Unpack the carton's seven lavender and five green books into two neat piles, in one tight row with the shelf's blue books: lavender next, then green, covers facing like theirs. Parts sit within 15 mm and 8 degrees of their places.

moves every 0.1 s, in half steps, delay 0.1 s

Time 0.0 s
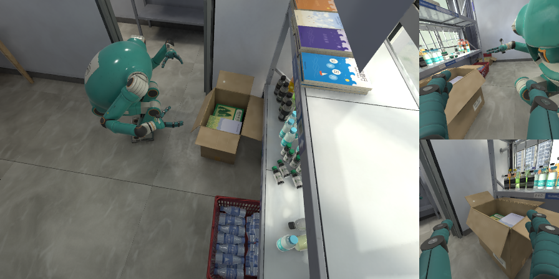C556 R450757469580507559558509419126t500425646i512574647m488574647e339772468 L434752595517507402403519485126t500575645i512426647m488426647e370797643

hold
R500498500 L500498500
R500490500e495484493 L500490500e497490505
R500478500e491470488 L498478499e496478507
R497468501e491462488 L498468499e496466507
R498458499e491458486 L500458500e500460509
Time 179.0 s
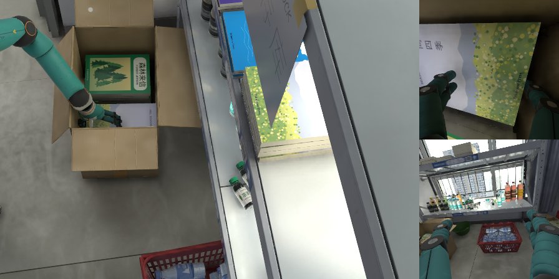C564 R384900318596507528527509404126t500425646i512574647m488574647e269914344 L441999516526597502404526493118t500569645i512434647m488434647e388912534

L525500501501500489500t500494502
L518500499t500489504
L516498499t500485506
L516496499t500483506
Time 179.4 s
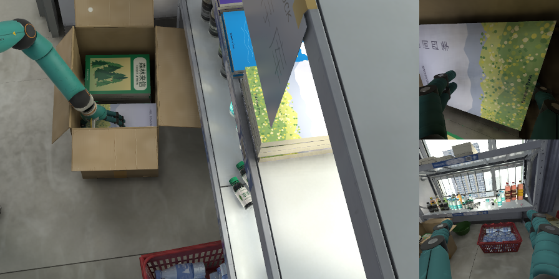C564 R384900318596507528527509404126t500425646i512574647m488574647e269914344 L443999516530595503405530494126t500579641i512434647m488434647e388913533

Lt500480506
Lt500478506
Lt500476506
Lt500475506
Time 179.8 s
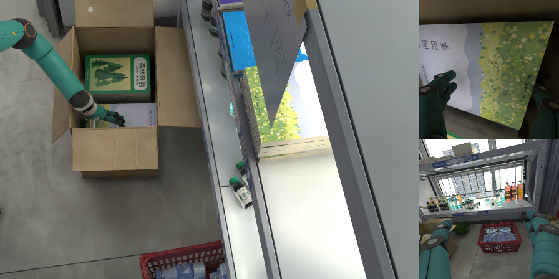C564 R384900318596507528527509404126t500425646i512574647m488574647e269914344 L443999516530595503405530494125t500577642i512434647m488434647e387913534

L520494501t500474506
L521484500501502489500t500472506
L524472500499500487500t500471506
L520476501499500490500t500467507
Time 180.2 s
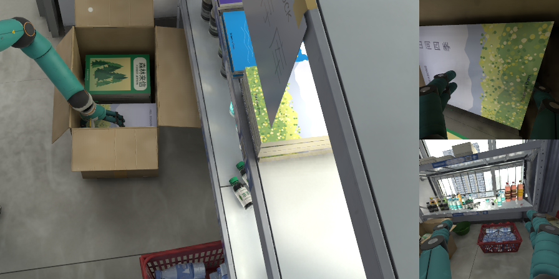C564 R384900318596507527527509404126t500425646i512574647m488574647e269914344 L443999516531595503405532494126t500578642i512434647m488434647e386912534

L520484498t500464507
L518474499500502492500t500461507
L517454498499500490500t500459507
L521440500499500487500t500460506
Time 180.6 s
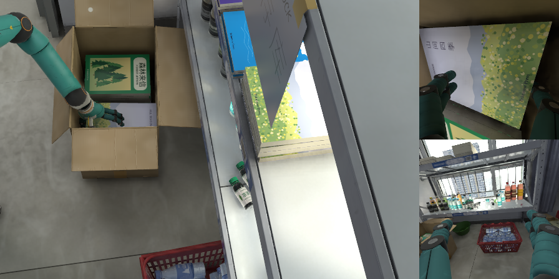C564 R384900318596507528527509404126t500425646i512574647m488574647e269914344 L442999516533594503406534494124t500575643i512434647m488434647e384911537

L533434500501500486500t500463504
L535432500501500486500
L538428500499500484500t500463504
L543424499501502477500
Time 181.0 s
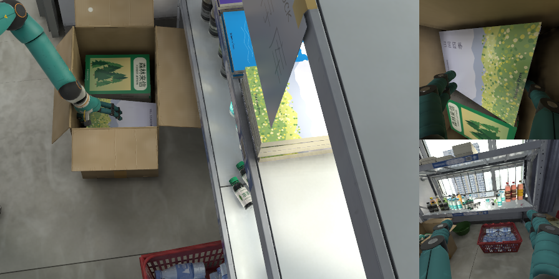C564 R384900318596507528527509404126t500425646i512574647m488574647e269914344 L442999516537593503407537494119t500571645i512434647m488434647e381904544

L541426498500502470500e480474523
L537438499500502465500t500463503
L533450497500500462500t500462503
L533456497502500460500
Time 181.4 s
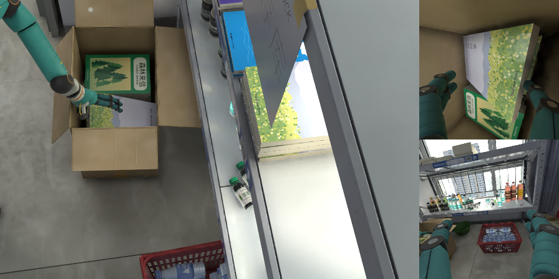C564 R384900318596507528527509404126t500425646i512574647m488574647e269914344 L443999516550587504413550495118t500569645i512434647m488434647e376897550

L534458496501502459500
L536462495501502459500
L537464496501500459500
L538464495501500459500
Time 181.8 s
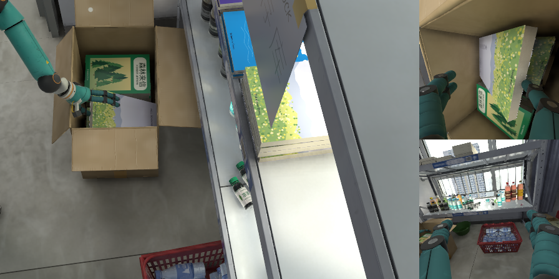C564 R384900318596507528527509404126t500425646i512574647m488574647e269914344 L443993516565576505424565496115t500567645i512434647m488434647e367898553

L540466493501500459500
L540468493499500457500t500468503
L540472493499500455500t500471503
L541474495499500455500t500474503
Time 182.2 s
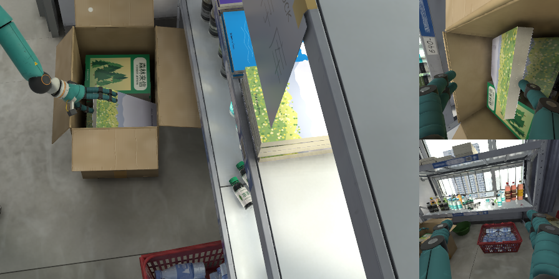C564 R384900318596507528527509404126t500425646i512574647m488574647e269914344 L443986516576564506436577497109t500560646i512434647m488434647e358901553

L540474496499500455500t500479503e449562465
L506482497499498463500t500496501e449548471
L500480497500500467500t500505500e456538472
L502482496501502472500t500509500e463532474
